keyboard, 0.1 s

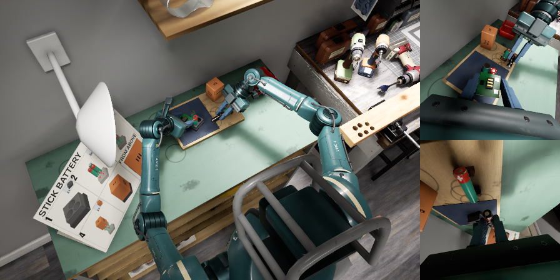R 82 1068 690, -55 77 -31, 58 8 -81, 17. L -58 1016 635, 47 65 60, 79 -1 -61, 46. Base. Camera 2014, 3 88 47, 100 -4 0

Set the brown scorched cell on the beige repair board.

R> a3 f8 s2 k1 e1 x17 L> x4
